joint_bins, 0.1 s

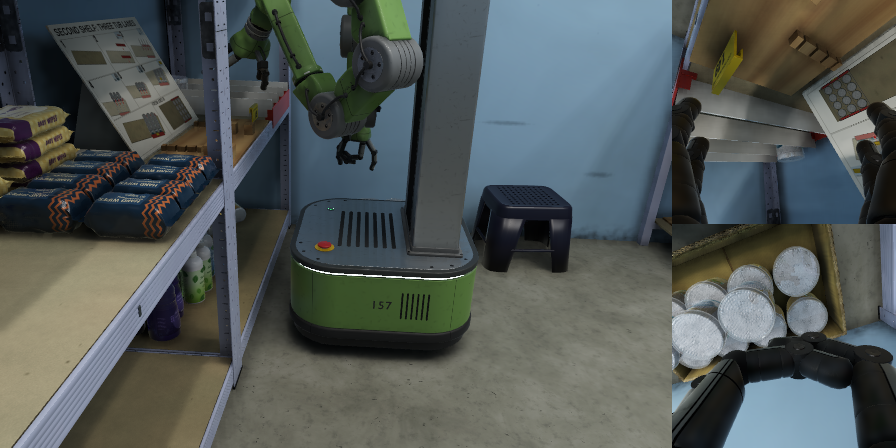R joints 89 -40 25 112 144 113 71, 86 -407 299, 1 -8 -100, 95 -30 4, 0, tips 18 27 96, 18 -2 121, -18 54 147, -18 -55 147. L joints -41 -26 61 109 133 132 28, 392 -84 610, 46 -43 -78, 79 59 13, 126, tips 18 74 147, 18 -74 147, -18 -74 147, -18 74 147. Torso joints 263. Base. Camera 67 1320 817, 4 -92 -39, -100 -5 3

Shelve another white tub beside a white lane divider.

140 135 122 117 130 122 135 0 128 128 128 128 128 128 128 128 128 128 128 128 128 128 128 128 128 128 128 255 128 128 128 128 128 128 128 128 128 128 128 128 128 128 128 128
